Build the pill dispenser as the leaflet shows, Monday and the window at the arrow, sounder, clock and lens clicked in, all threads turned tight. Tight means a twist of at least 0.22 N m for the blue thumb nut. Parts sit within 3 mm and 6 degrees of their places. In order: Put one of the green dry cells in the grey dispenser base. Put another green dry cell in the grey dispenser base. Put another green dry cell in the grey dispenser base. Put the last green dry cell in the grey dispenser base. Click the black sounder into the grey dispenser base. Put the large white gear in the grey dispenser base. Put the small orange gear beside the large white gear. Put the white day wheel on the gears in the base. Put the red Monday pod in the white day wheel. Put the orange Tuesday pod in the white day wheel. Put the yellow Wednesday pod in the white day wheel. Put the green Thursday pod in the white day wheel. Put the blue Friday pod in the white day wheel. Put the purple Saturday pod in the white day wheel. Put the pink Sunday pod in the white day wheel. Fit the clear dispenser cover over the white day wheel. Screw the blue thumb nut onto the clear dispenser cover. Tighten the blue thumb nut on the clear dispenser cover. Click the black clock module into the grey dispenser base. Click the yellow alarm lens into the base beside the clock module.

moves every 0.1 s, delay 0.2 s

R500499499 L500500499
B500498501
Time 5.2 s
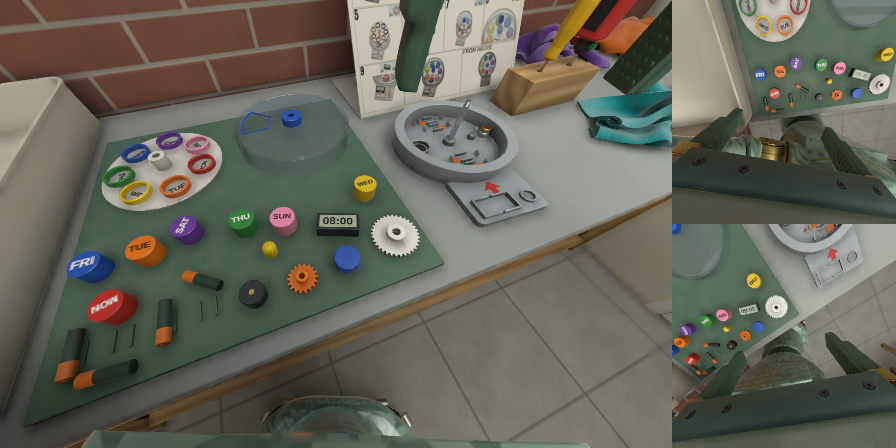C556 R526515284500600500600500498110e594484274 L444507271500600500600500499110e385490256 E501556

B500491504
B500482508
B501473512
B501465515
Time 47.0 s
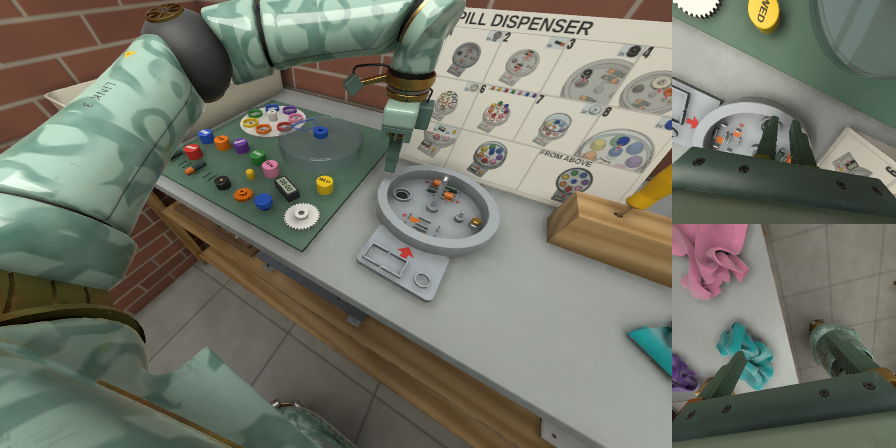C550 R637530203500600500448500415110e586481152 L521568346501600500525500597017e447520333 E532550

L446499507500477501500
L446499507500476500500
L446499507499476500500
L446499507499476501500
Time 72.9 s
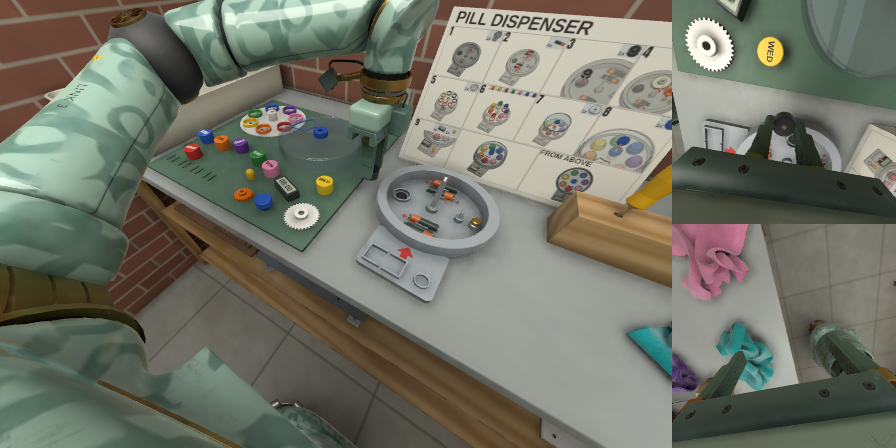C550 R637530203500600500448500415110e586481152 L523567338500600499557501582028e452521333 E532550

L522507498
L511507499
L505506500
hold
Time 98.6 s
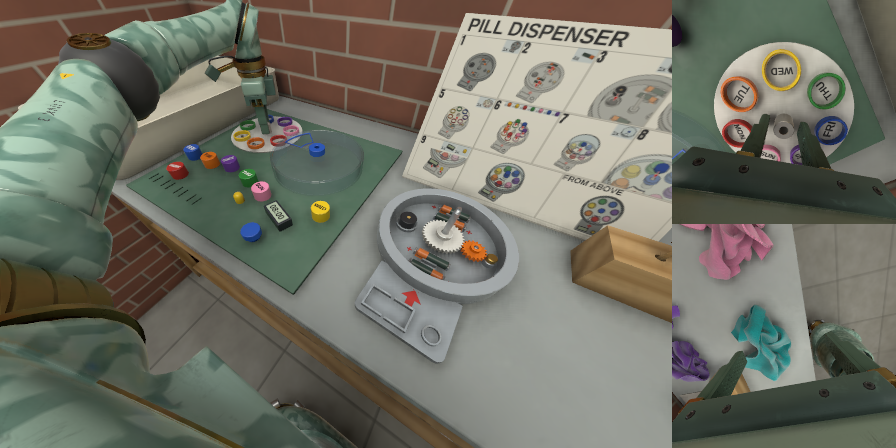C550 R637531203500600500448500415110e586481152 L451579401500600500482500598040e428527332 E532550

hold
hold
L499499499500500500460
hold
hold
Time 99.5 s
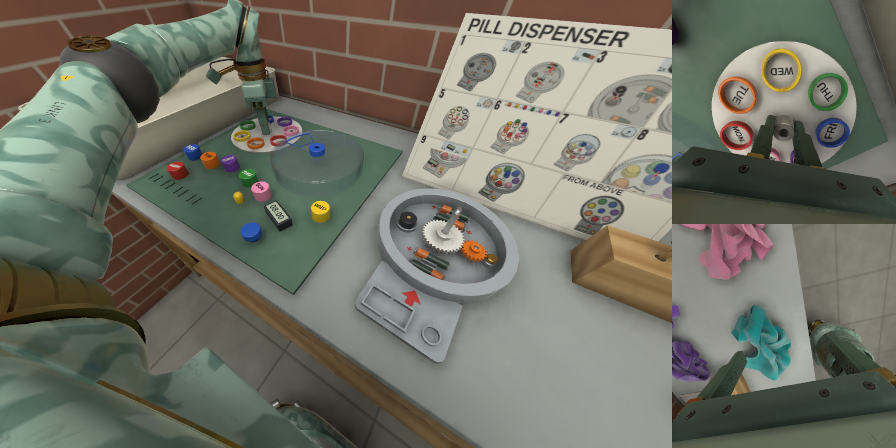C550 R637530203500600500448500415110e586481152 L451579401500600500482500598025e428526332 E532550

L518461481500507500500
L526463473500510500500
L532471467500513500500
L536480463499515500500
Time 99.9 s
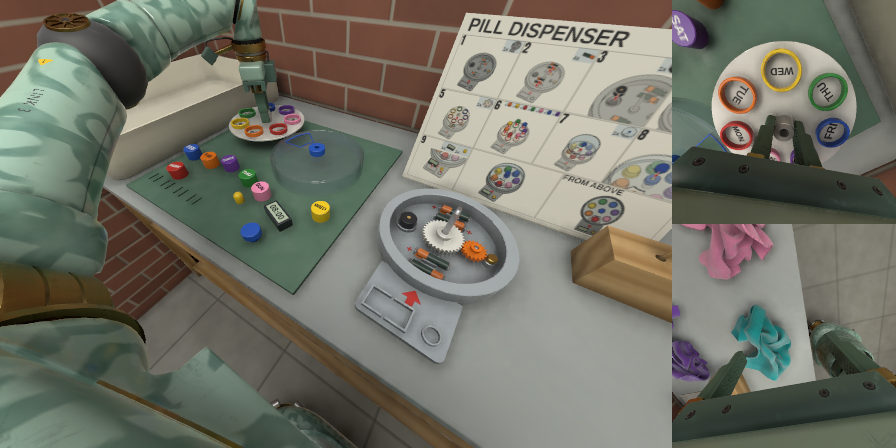C550 R637530203500600500448500415110e586481152 L456565396500600501490499599025e426518330 E532550

L537486462499515500500e497496497
L538490461499516500500
L538493461500517499500
L538494461500518499500
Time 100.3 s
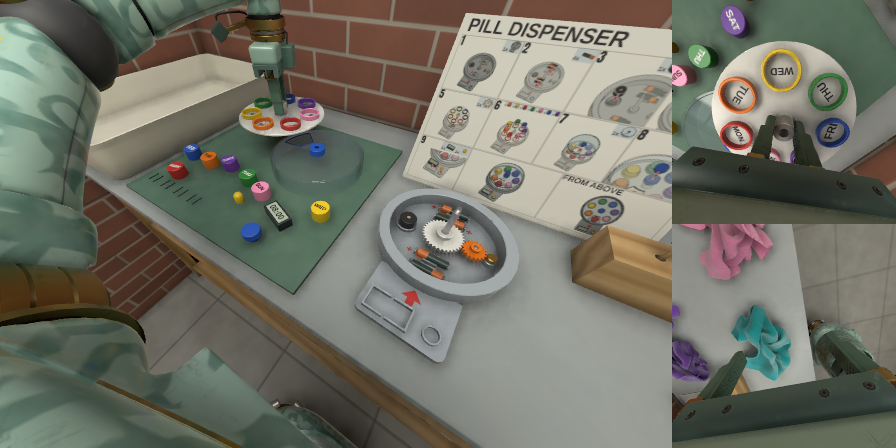C550 R637530203500600500448500415110e586481152 L472558381500600501512499599025e424515329 E532550

L538494462499518500500
L539494462499518500500
L538495462500518500500
L537495461500519500500
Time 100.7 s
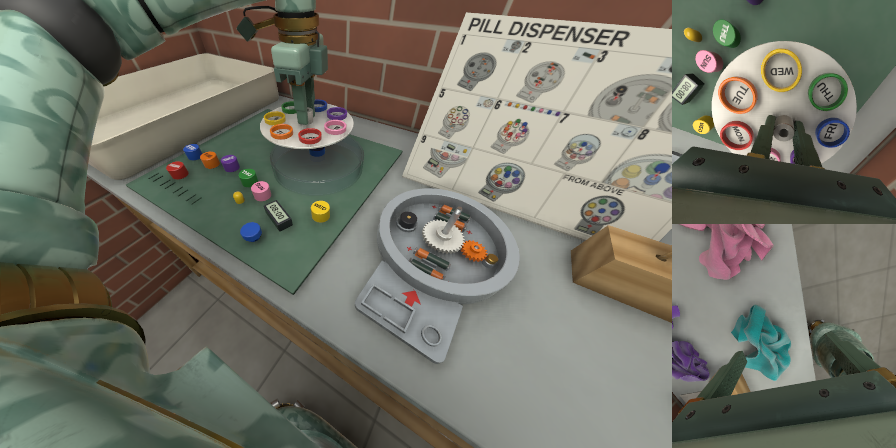C550 R637530203500600500448500415110e586481152 L489555364500600500538500593025e429513329 E532550

L538494461499519499500
L538494462499518499500
L538495462500517500500
L538495462500517500500
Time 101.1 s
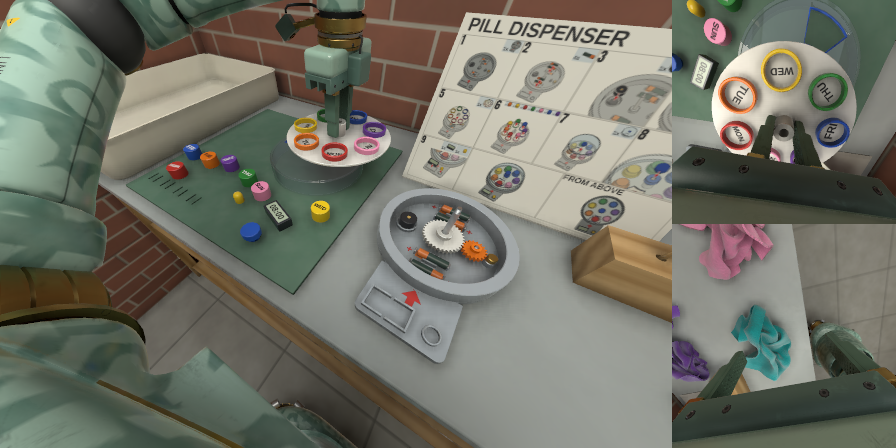C550 R637530203500600500448500415110e585481152 L506553348500600500562500579025e439510330 E532550

L539495461499516500500
L539495461499515499500
L539495461500514499500
L539496461500512500500
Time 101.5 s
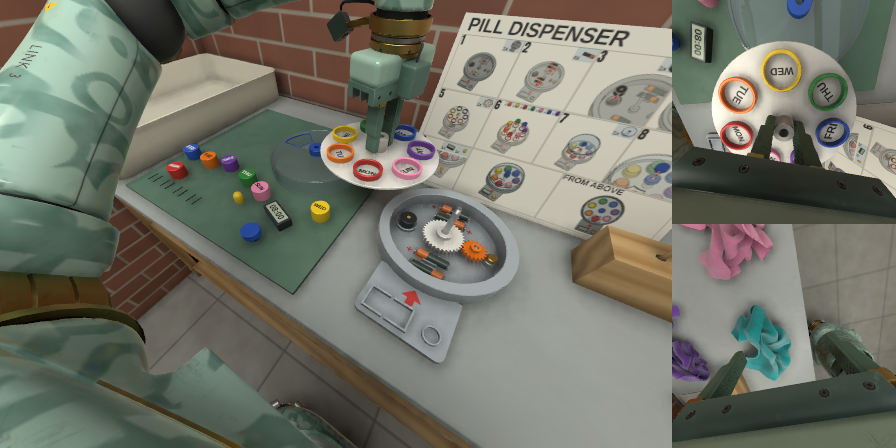C550 R637530203500600500448500415110e585481152 L523551332499600500579500561025e454508329 E532550

L539498461500510500500
L534501466500507499500
L525504474
L516505483
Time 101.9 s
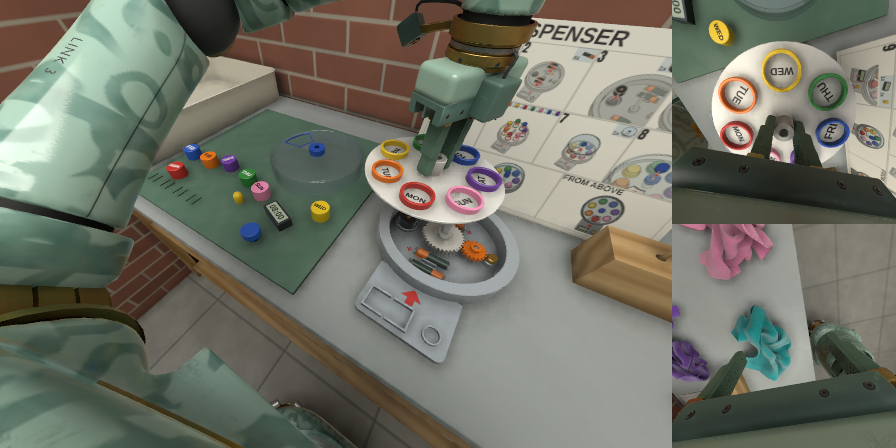C550 R637530203500600500448500415110e585481152 L540550315499600500589500546025e471506324 E532550

L509505491
L504504496
hold
hold
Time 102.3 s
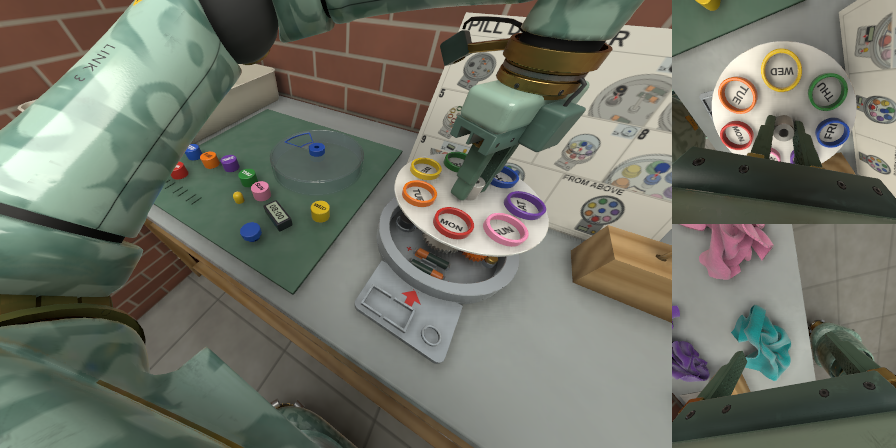C550 R637530203500600500448500415110e585481152 L546553309500600500589500545025e476507323 E532550

L499499500
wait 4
L499498500
hold
hold
hold
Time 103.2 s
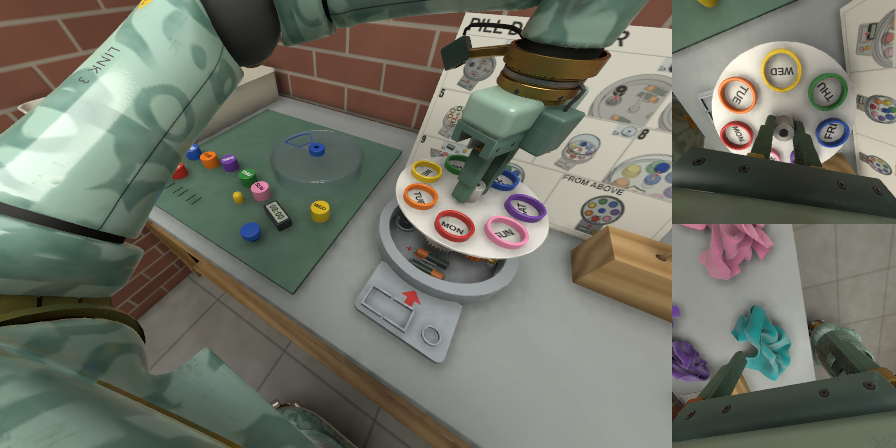C550 R637530203500600500448500415110e585481152 L546553309500600500589500545025e476507323 E532550

L500505501e502509503
L500511502e502511504
L499512501
L499509500
L500507499
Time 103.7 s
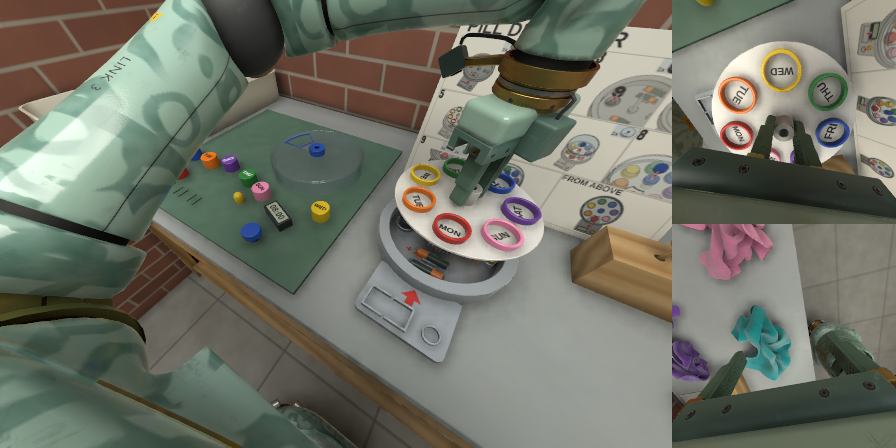C550 R637531203500600500448500415110e586482152 L546557310500600500589500545025e476511324 E532550

L500507499
L499506500
L499504500
L499503500
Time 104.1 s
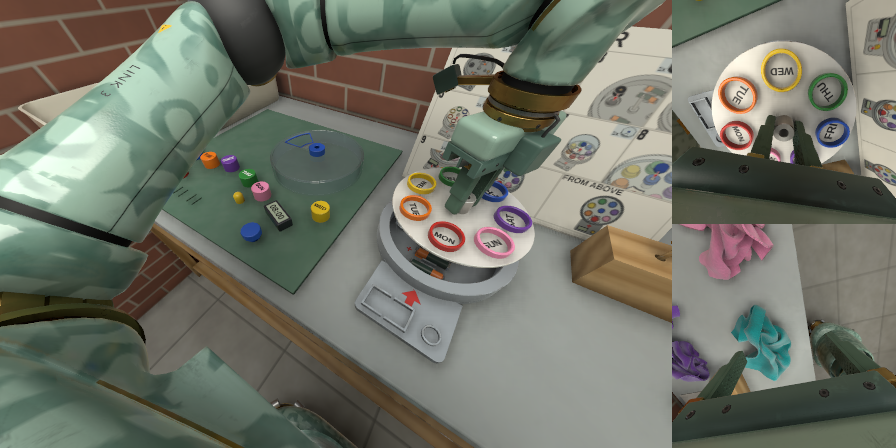C550 R637531203500600500448500415110e586481152 L546560310500600500589500545025e476513325 E532550

hold
hold
hold
L500509501
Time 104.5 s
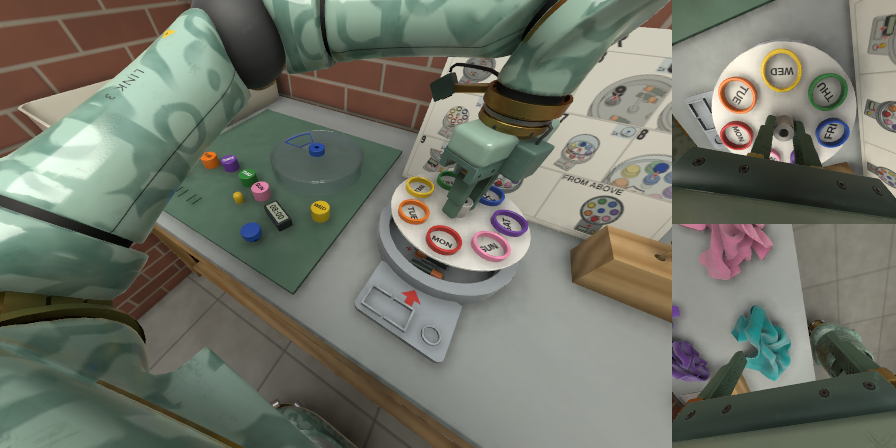C550 R637531203500600500448500415110e586481152 L546562309500600500589500545025e476514325 E532550

L500518501
L500521501
L500519501
L500514501
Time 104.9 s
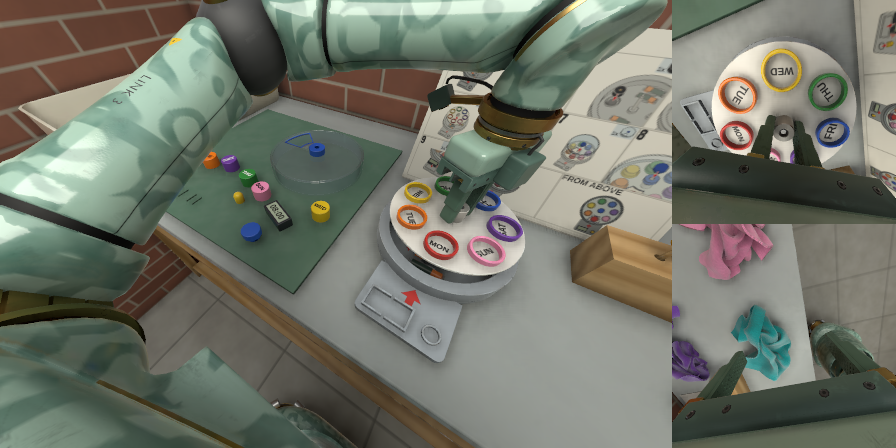C550 R637531203500600500448500415110e586481152 L546567309500600500589500545025e477517326 E532550

L499509501
hold
L500500501
hold
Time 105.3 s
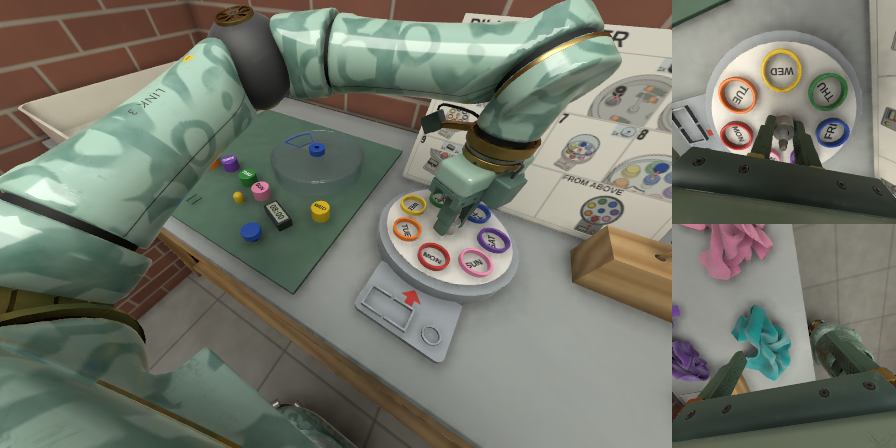C550 R637531203500600500448500415110e586481152 L546572309500600500589500545025e476520327 E532550

hold
L500500501500500500511
hold
hold
hold
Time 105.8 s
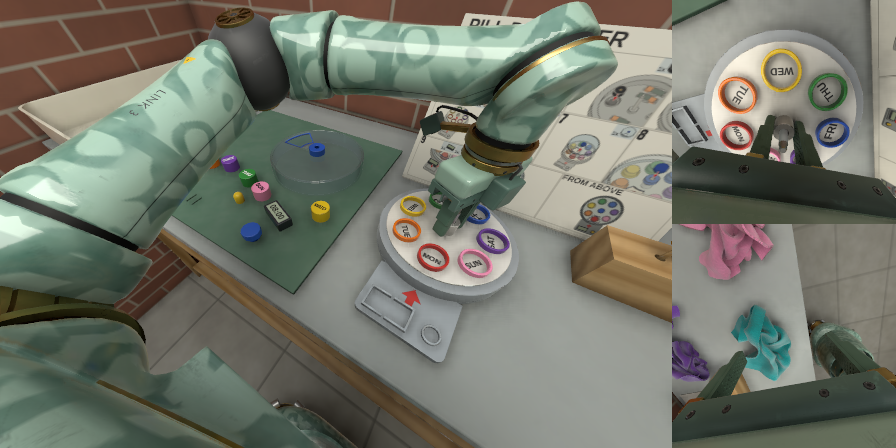C550 R637531203500600500448500415110e586481152 L546573310501600500589500545036e477520327 E532550

L499492499
L499481499
L498468500500499500500
L497457500
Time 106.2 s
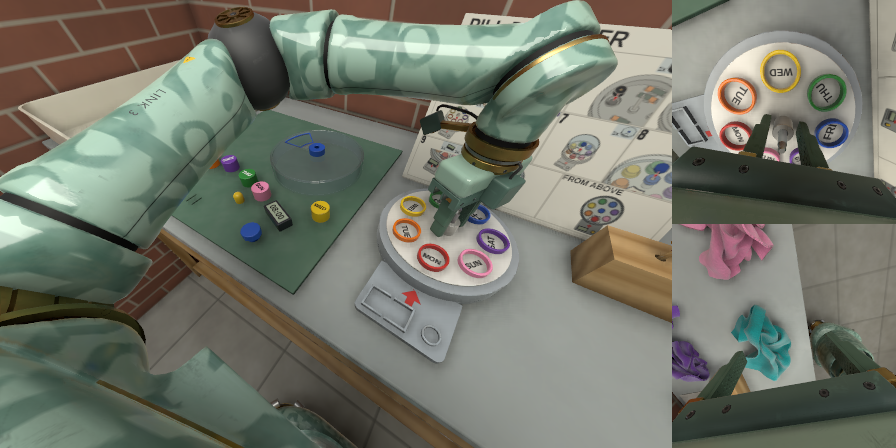C550 R637531203500600500448500415110e586481152 L546570310500600500589500545036e476518327 E532550

L490452502500498500500
L478452507500496500500
L464463512500494500500
L453482515500494501500
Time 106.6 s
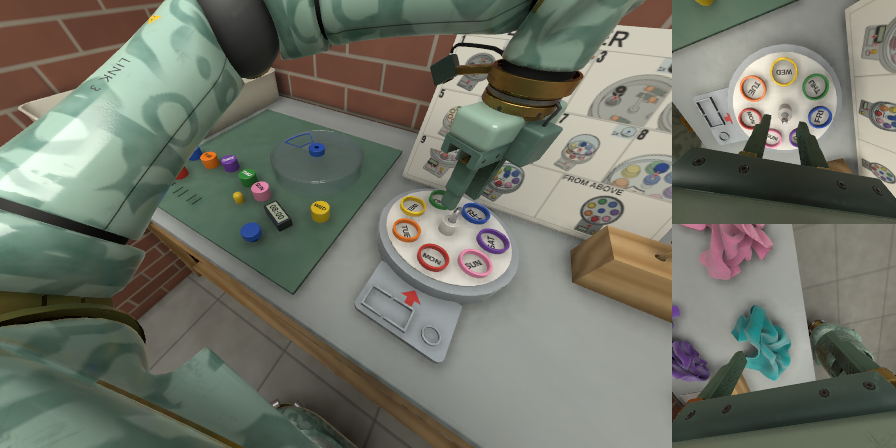C550 R637531203500600500448500415110e585481152 L543552311501600500588500548036e471506324 E532550

L446498518500493501500e448504513
L444506519500493500500e445513513
L444510519500492500500e444513508
L443511519500492501500e444511502
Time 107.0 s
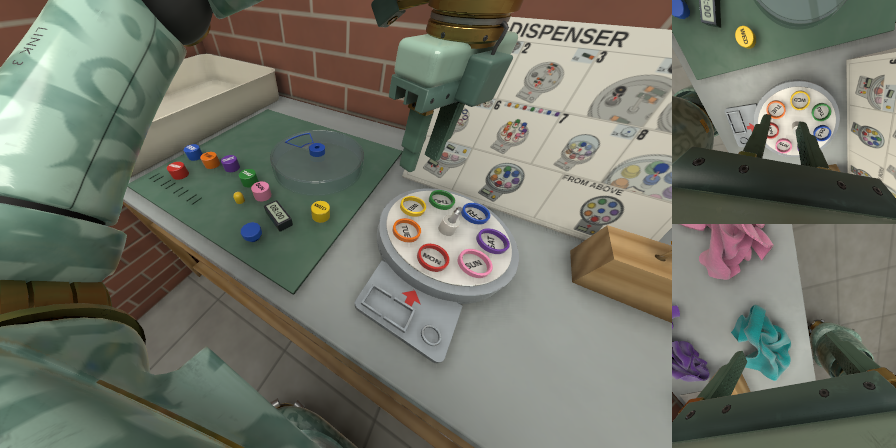C550 R637531203500600500448500415110e586482152 L523546318501600500583499556036e449506329 E532550

L443510518500492501500e445511497
L443510518500491501500e444514493
L444511519500491501500
L444511519500491501500
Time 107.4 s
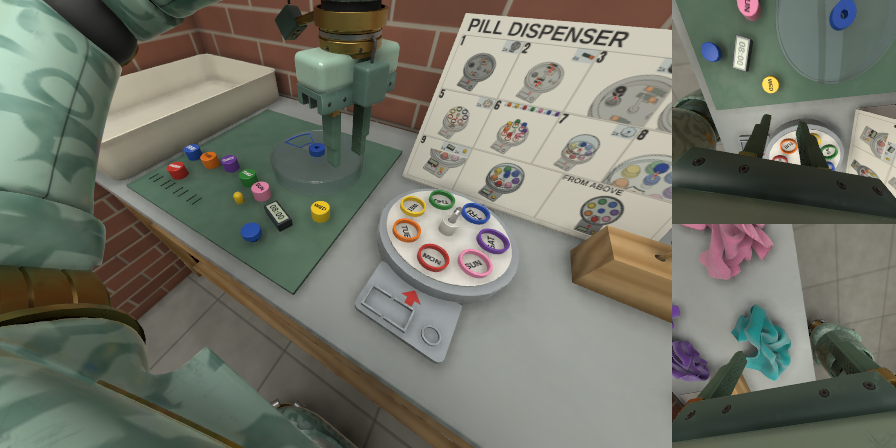C550 R637531203500600500448500415110e586482152 L498550325501600500575499566036e425512328 E532550

L444510519500491501500
L444510519500491501500
L444511518500492501500
L443511518500492501500
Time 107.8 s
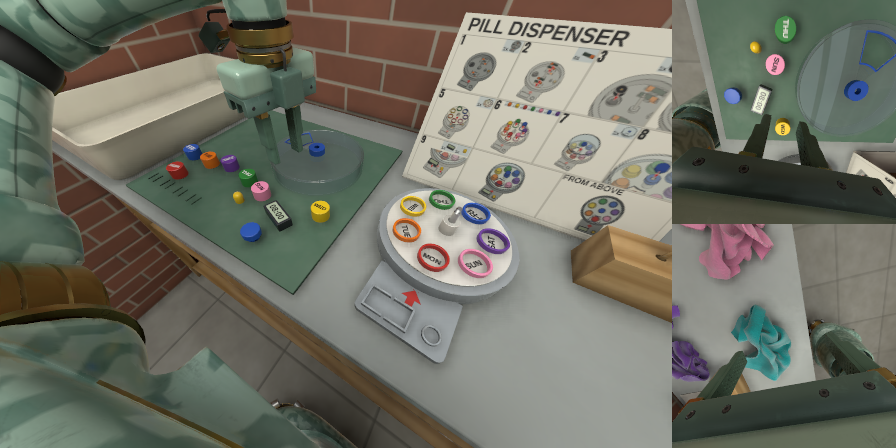C550 R637530203500600500448500415110e586481152 L474554333501600500566499575036e403519320 E532550

L443511519500492501500
L444510519500492501500
L444511519501493501500
L444512519501494501500
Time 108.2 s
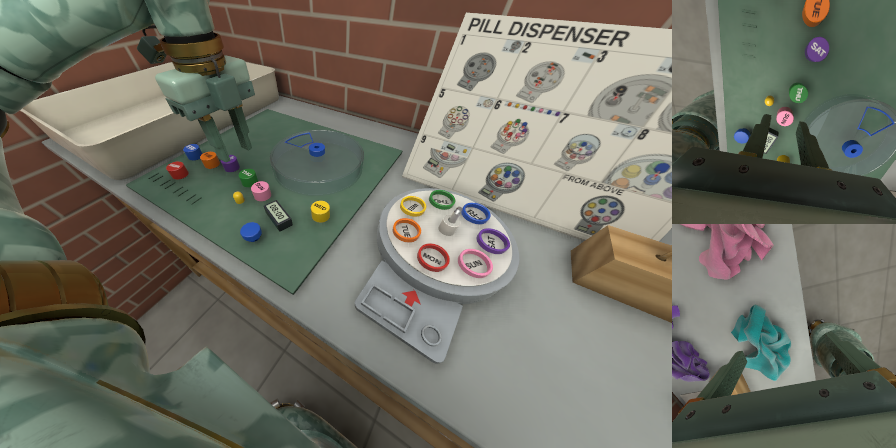C550 R637530203500600500448500415110e586481152 L450559341501600500556500583036e388529308 E532550

L444513519500494501500
L445515519500495501500
Re500500499 L452516516500497501500e489507483
L464514512e492502487
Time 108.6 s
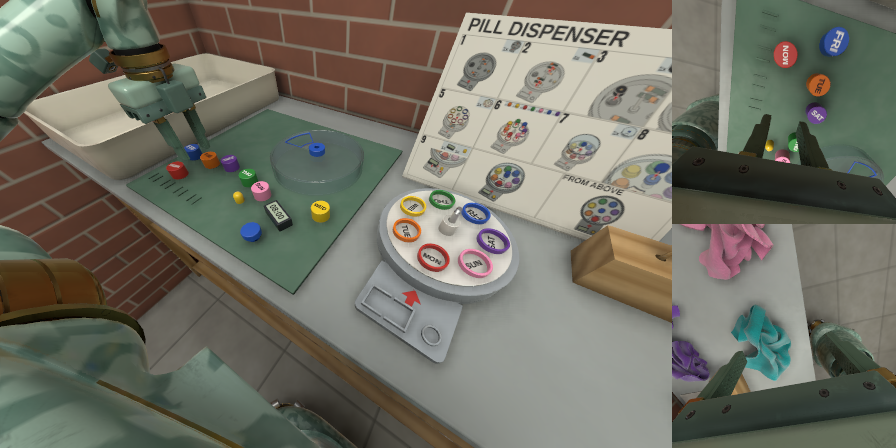C550 R637530203500600500448500415110e586481152 L426564349502600500549499587036e380538299 E532550

L476512508e495501492
L487510505e497501495
L494507502e498501497
L497503500e499501499
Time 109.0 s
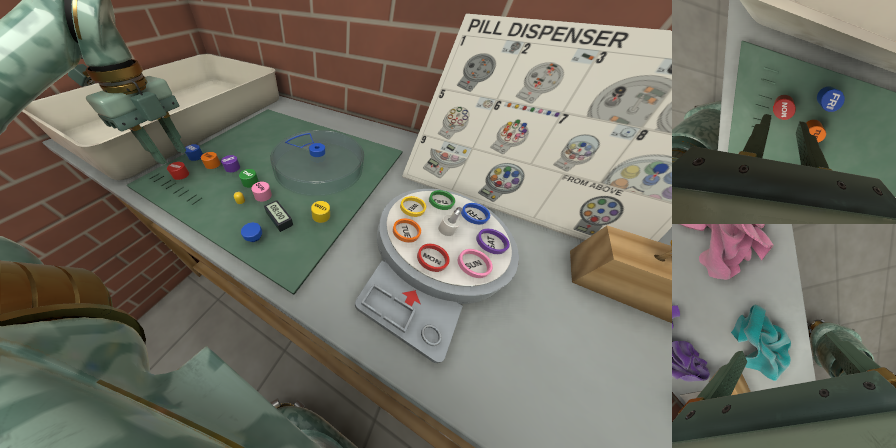C550 R637531203500600500448500415110e586482152 L412570354501600500547500588036e378539295 E532550

Le499501500
hold
hold
L500500500500500500513
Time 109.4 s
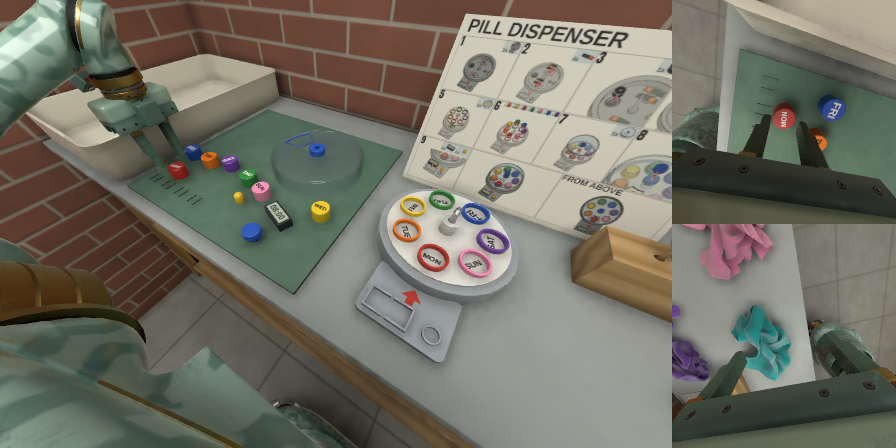C550 R637531203500600500448500415110e586482152 L411571354500600500547500588036e378539295 E532550

hold
hold
hold
L500504499
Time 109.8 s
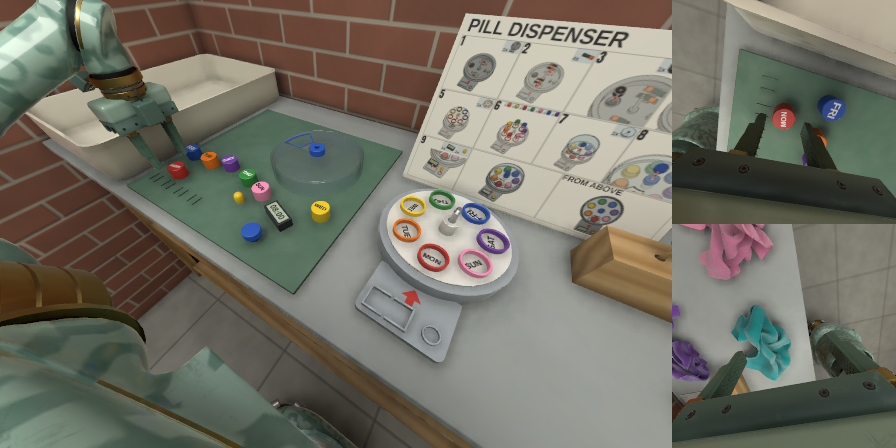C550 R637531203500600500448500415110e586482152 L411571354500600500547500588049e378539295 E532550

L500513499
L499516499
L499513500
L500507500
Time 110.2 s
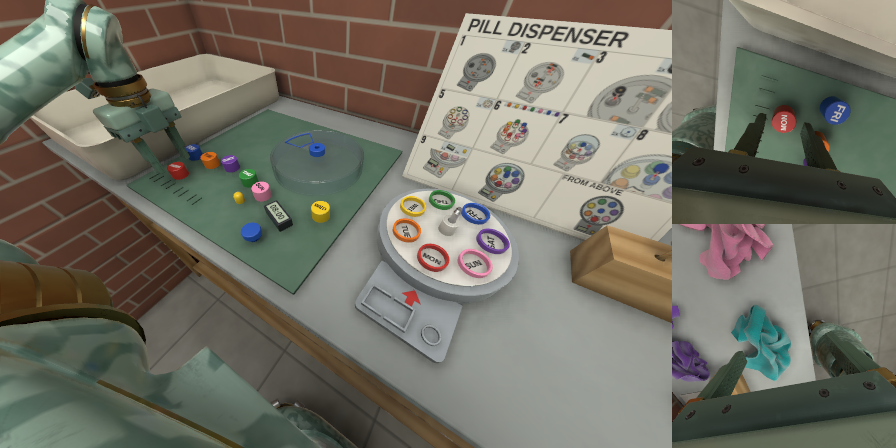C550 R637531203500600500448500415110e586482152 L411576354500600500547500588049e377540293 E532550

hold
hold
hold
L500499499500500500483
hold
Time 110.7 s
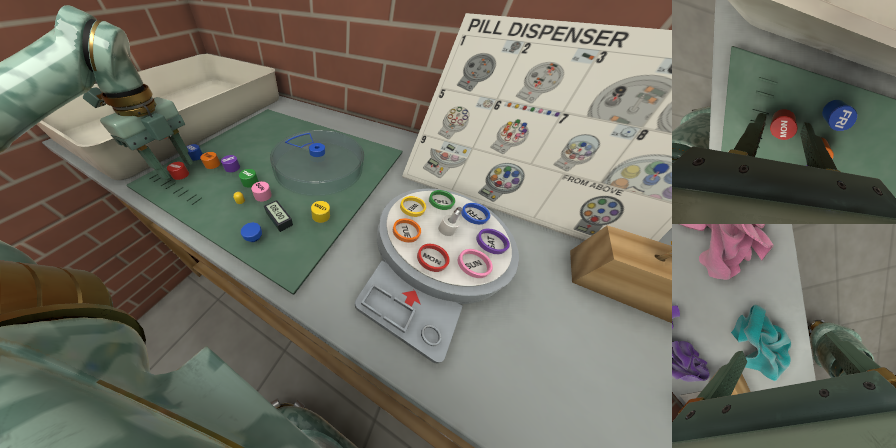C550 R637531203500600500448500415110e586482152 L411578354500600500547500588049e377540293 E532550

L500500500
L500500500500500500497
L502494499
L507483496
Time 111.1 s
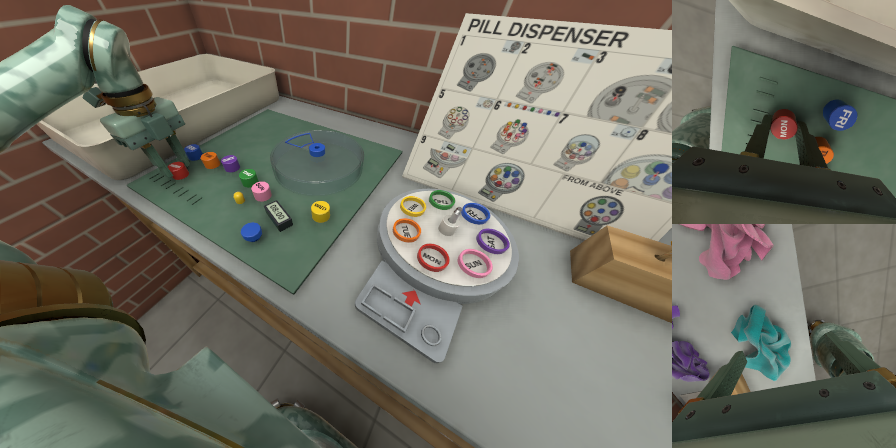C550 R637531203500600500448500415110e586482152 L411578354500600500547500588034e377540293 E532550

L520476490
L536477482
L547483477
L552489475
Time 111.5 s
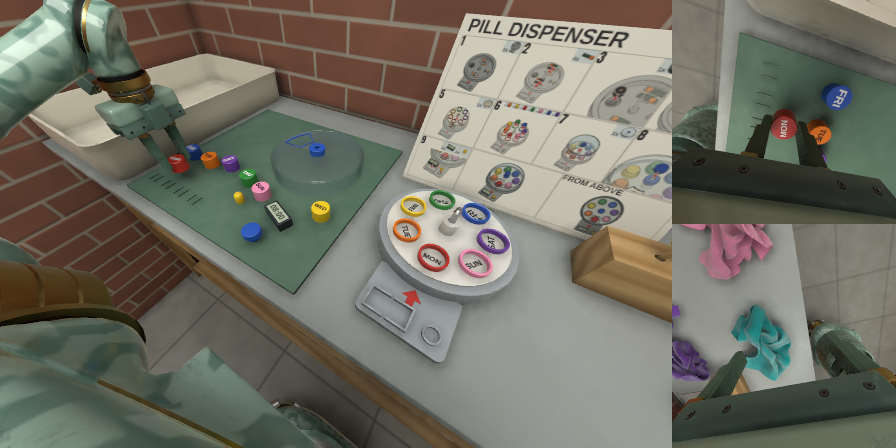C550 R637531203500600500448500415110e586482152 L420569350500600500547500588034e378538296 E532550

L553492474500500500500
L553495474
L554496474
L554496474
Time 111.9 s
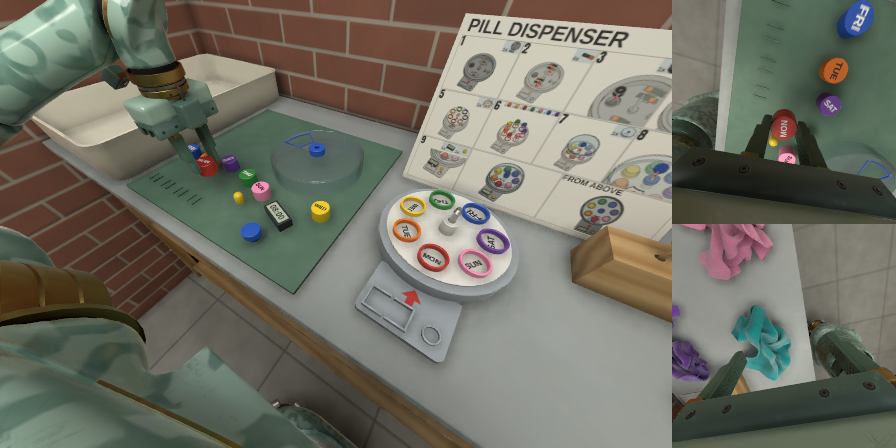C550 R637531203500600500448500415110e586482152 L443565339500600501547500588034e384534305 E532550

L554497474e531483530
L554497474500500500500e537481530
L554496474
L554497474
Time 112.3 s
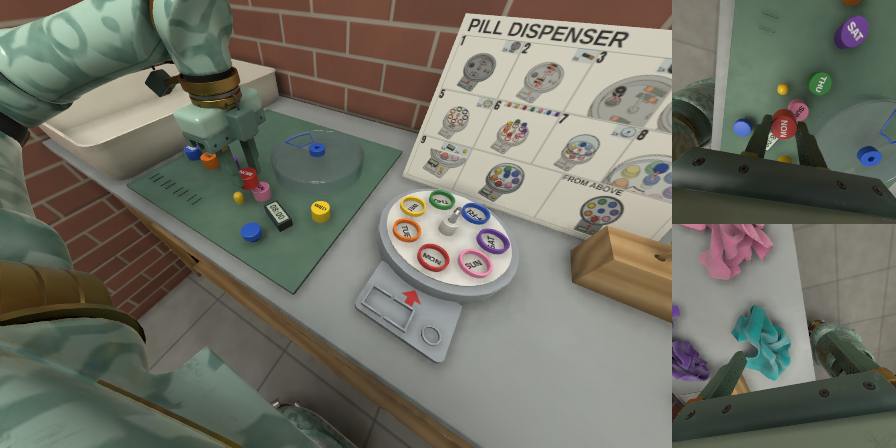C550 R637531203500600500448500415110e586482152 L466564328499600501547500588034e398527318 E532550

L554497474
L555497474
L555496474
L555496474
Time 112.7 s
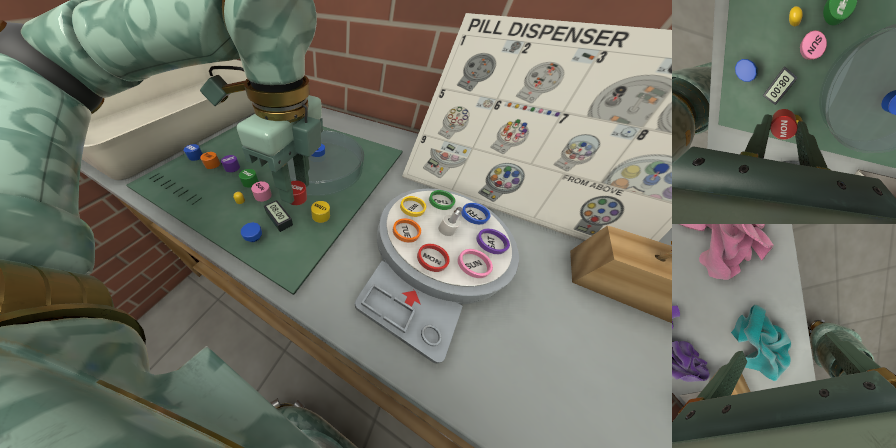C550 R637531203500600500448500415110e586482152 L490563317499600501547500588034e421522329 E532550

L554497473
L554498473
L554499474
L554501475
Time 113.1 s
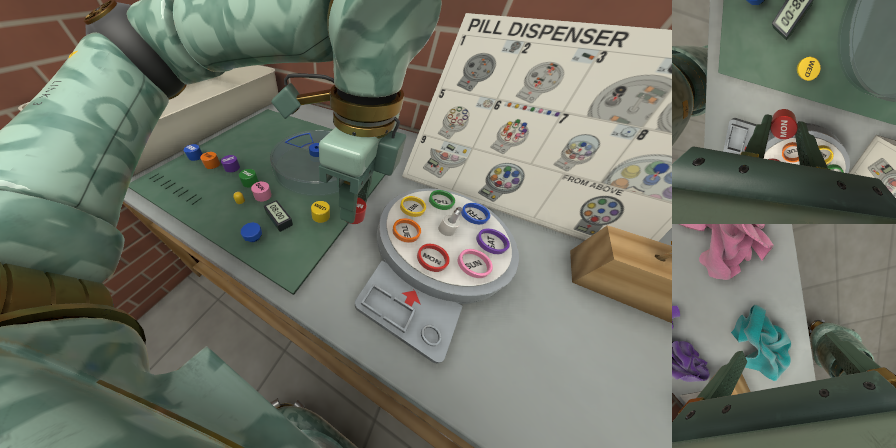C550 R637531203500600500448500415110e586482152 L513561306499600500547500588034e448519333 E532550

L547503478
L535505483
L522507489
L513507494
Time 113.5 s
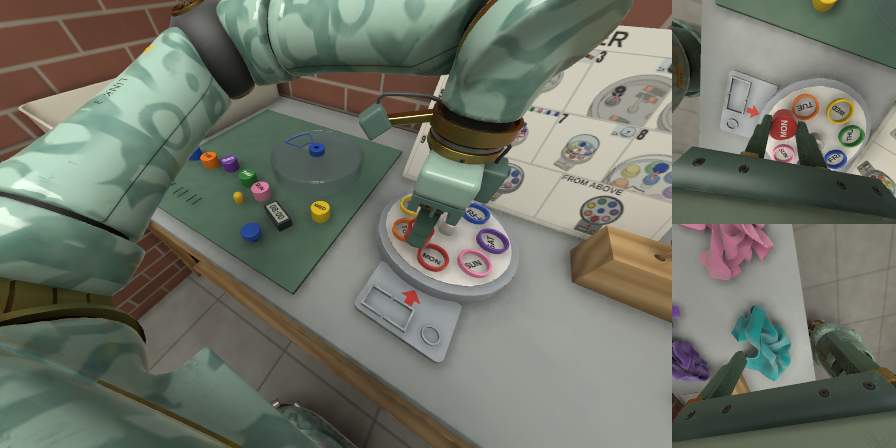C550 R637531203500600500448500415110e586482152 L533563297499600500547500588034e470518329 E532550

L506505498
hold
L500500500
hold
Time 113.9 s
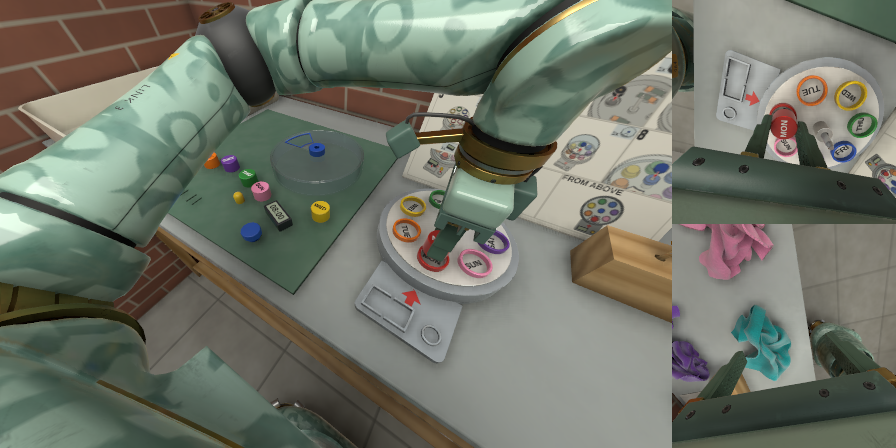C550 R637531203500600500448500415110e586482152 L536565296500600500547500588034e473519328 E532550

hold
L500505499
L500510498
L499510498
L499507499
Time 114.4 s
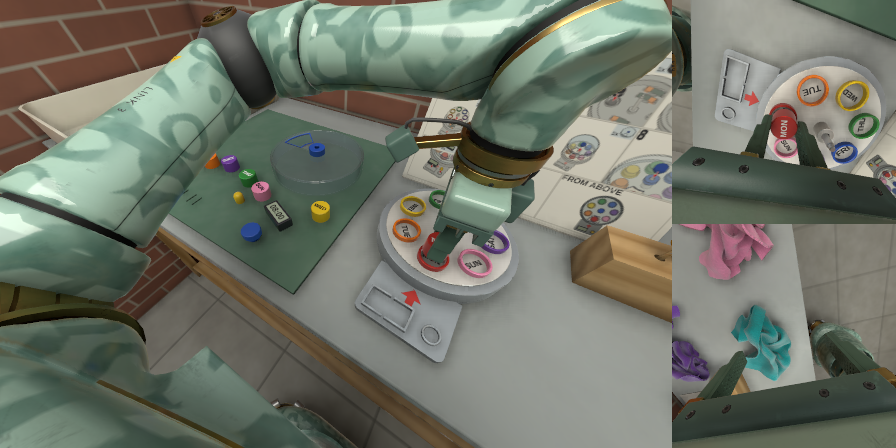C550 R637531203500600500448500415110e586482152 L537567296500600500547500588034e474521329 E532550

L499506500
L500505500
L500503500
hold
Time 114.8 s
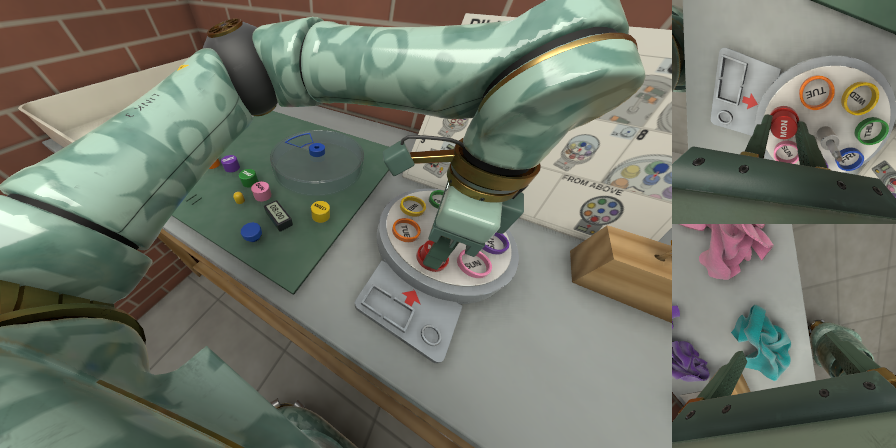C550 R637531203500600500448500415110e586482152 L537570295500600500547500588034e473523329 E532550

hold
L500502499500500500515
hold
L500501500
